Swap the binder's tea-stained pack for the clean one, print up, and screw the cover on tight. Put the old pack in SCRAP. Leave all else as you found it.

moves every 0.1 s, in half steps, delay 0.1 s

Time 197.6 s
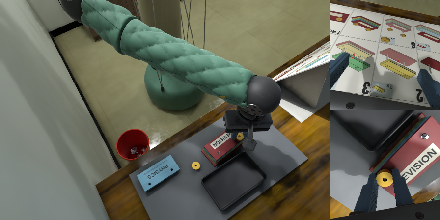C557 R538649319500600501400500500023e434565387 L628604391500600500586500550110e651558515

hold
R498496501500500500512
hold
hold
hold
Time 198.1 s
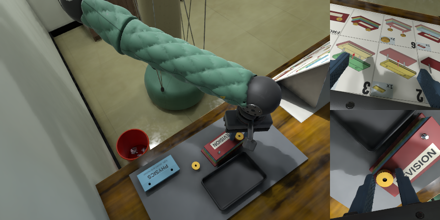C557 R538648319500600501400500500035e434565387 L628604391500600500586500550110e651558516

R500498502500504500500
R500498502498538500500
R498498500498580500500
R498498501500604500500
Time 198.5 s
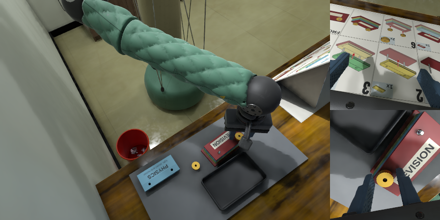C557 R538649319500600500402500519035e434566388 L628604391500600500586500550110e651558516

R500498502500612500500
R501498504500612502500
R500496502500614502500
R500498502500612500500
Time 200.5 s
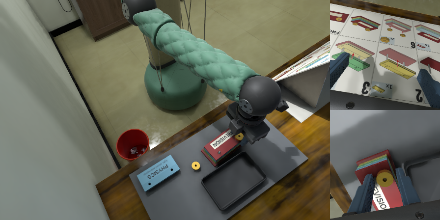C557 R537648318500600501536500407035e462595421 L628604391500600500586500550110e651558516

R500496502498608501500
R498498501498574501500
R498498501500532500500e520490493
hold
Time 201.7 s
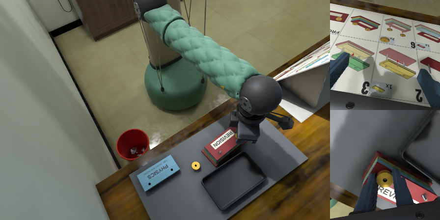C557 R538648319500600500490500400024e471597428 L628605391500600500586500550110e651558515

R496498499500386500500e458476446
R496498499500388500500
R496498499500388500500
R496498499500388500500
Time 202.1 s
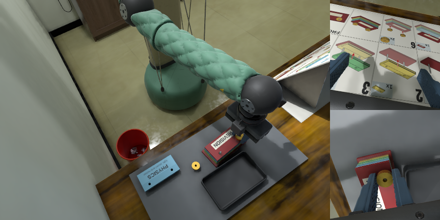C557 R538648319500600500567500426024e460594420 L628604391500600500586500550110e651558515

R496498499500388500500
R496498499500386500500
R496498499500386500500e473462450
R496498499500386500500
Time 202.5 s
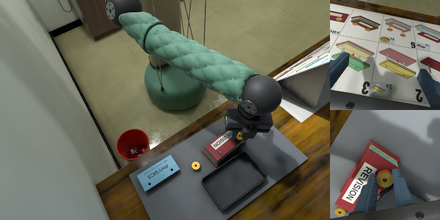C557 R538648319500600500600500499024e451590412 L628604391500600500586500550110e651558515

R496498499500386500500
R496498501500386500500
R496498501500388500500
R496498501500388500500
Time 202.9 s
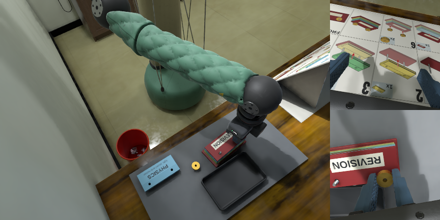C557 R538648319500600500568500573024e444583404 L628604391500600500586500550110e651558515

R496498501500386500500
R496498501500388500500
R498498500500386500500
R498498500500386500500
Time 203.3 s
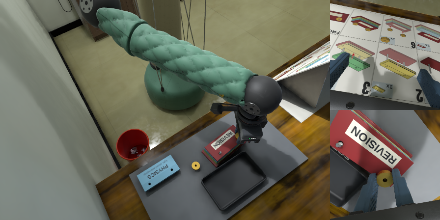C557 R538648319500600500492500600024e439577398 L628604391500600500586500550110e651558516

R498498500498388500500
R496498501498386500500
R496498501498388500500
R498498501500386500500
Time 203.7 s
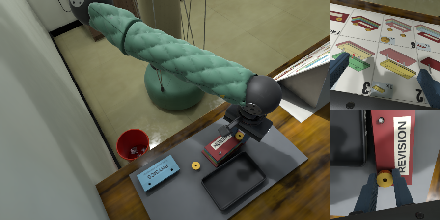C557 R538648319500600500421500561024e436571392 L628604391500600500586500550110e651558515

R498498501500390500511
R498498501500424500500
R498498500498468500500
hold
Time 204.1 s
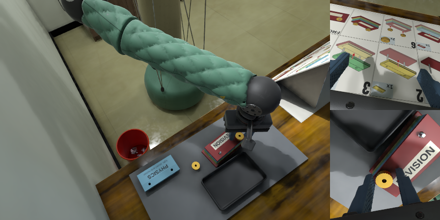C557 R538649318500600500400500501035e434566388 L628604391500600500586500550110e651558516

R498496501500502500500
R500496502500538500500
R500496502500582500500
R499498504500606500500
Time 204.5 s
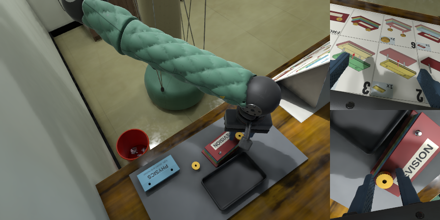C557 R538649318500600500402500519035e434566388 L628604391500600500586500550110e651558516

R500496502500614500500e531522518
R499498504500612500500
R500496502500610500500
R500498502500614500500
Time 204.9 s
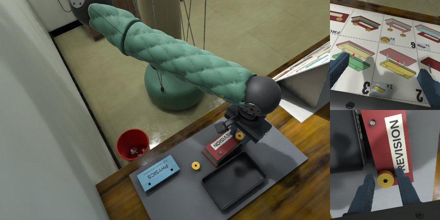C557 R537648318500600500447500585035e435571392 L628604391500600500586500550110e651558516

R500496502500614502500
R497498503500614502500
R500496502500612500500
R500498502500610500500
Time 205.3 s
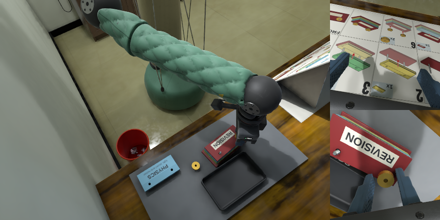C557 R538648319500600500527500596035e439578398 L628604391500600500586500550110e651558516

R500498502500614500500
R498498501500612500500
R500496502500614502500
R498496501500614502500
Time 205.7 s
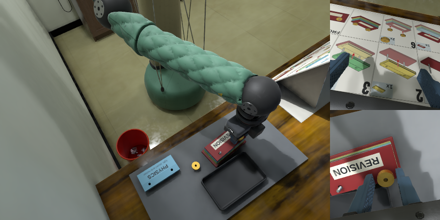C557 R537648318500600501590499545035e444585406 L628604391500600500586500550110e651558516

R500496502498612500500
R500498502498610500500e550514524
R500498502500612502500
R498496500500614502500
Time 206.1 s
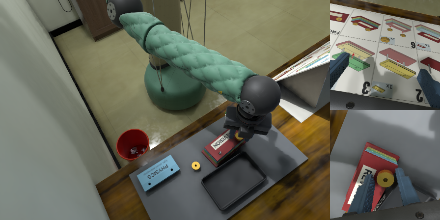C557 R538648318500600500589500454035e454591415 L628604391500600500586500550110e651558516

R500498502500612500500
R499498504500614500500
R500496502500610502500e558502522
R500496502498610501500
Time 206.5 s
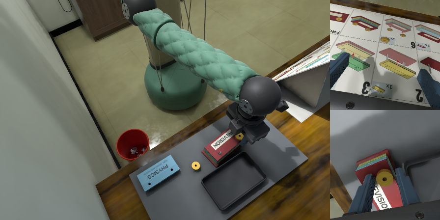C557 R538648319500600501525501403035e465595423 L628604391500600500586500550110e651558516

R498496500498608501500
R500498502500574500500
R500498502500530500500
hold
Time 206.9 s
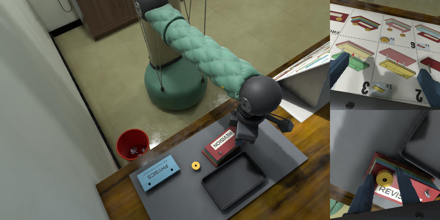C557 R538648319500600501473501404035e472596428 L628604391500600500586500550110e651558515

R496496499498500500481
hold
hold
hold
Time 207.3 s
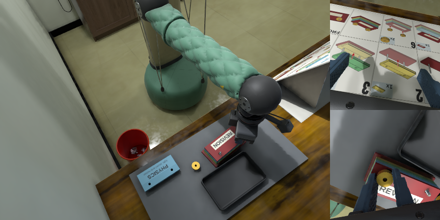C557 R538648318500600500472500404024e473597428 L628604391500600500586500550110e651558515

hold
hold
R498498501500454500500
R498498501500408500500e464482454
R496498501500390500500
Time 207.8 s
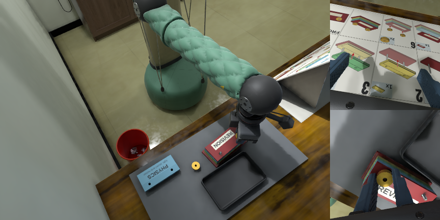C557 R538648319500600500494500400024e471596427 L628604391500600500586500550110e651558515

R496498501500386500500
R496498499500388500500
R496498499500386500500
R496498501500386500500e466468446
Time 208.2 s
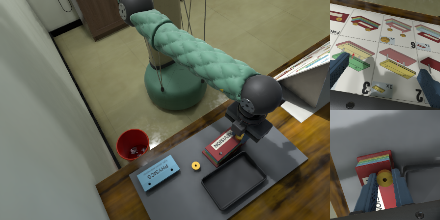C557 R538648319500600500570500428024e460594420 L628604391500600500586500550110e651558515

R496498501500388500500
R496498501500384500500
R496498499500386500500
R496498499500386500500
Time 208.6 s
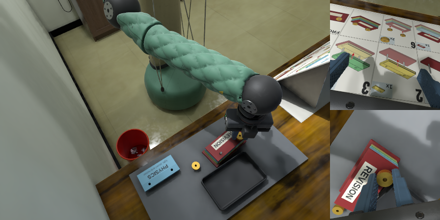C557 R538648319500600500600500504024e450589411 L628604391500600500586500550110e651558516

R496498499500386500500
R496498499500386500500
R496498501498390500500
R496498501498388500500
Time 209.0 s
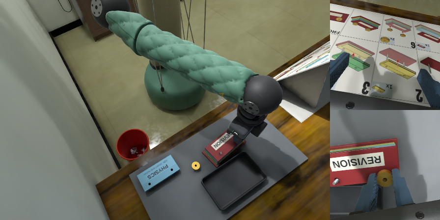C557 R538648319500600500556500583024e442582402 L628604391500600500586500550110e651558516

R496498499500388500500
R496498499500388502500
R496498499500386500500
R496498499500388500500
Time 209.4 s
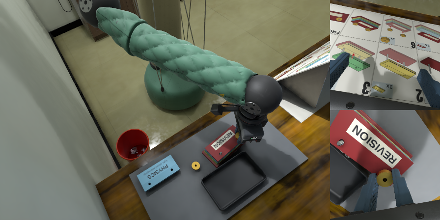C557 R538648319500600500488500599023e439577397 L628604391500600500586500550110e651558516

R496498499498386500500
R496496499498386500500e506462468
R496496499500388500500
R496494499500386500500
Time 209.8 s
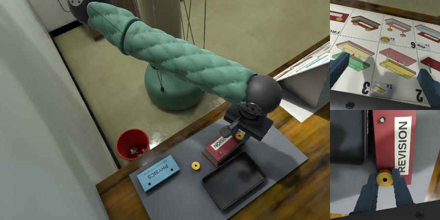C557 R538648319500600500418500558023e435570391 L628604391500600500586500550110e651558516

R498492501498394500500
R498492501498434500500
R498494501500476500500
hold
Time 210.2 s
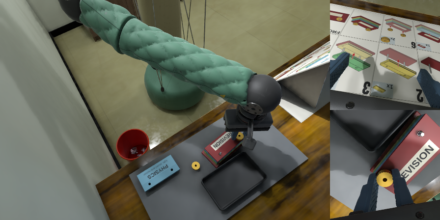C557 R537648318500600500400500501023e433564387 L628604391500600500586500550110e651558516

hold
R500480502500504500500
R503464505500506500500
R515462516500510500500
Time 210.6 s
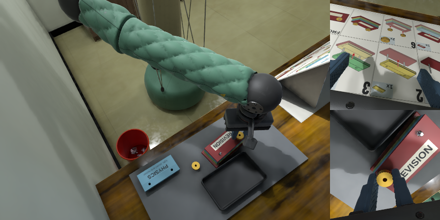C557 R538644319500600500400500502023e432563386 L628604391500600500586500550110e651558516

R527474531500518500500
R544494548500526500500
R552518558500534500500
R545546550500534500500
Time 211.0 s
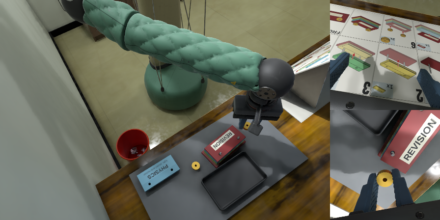C557 R546643327500600500402500520023e436567389 L628604391500600500586500550110e651558516

R531564534500528500500
R516564520500520500500
R503552511498514500500
R500532502
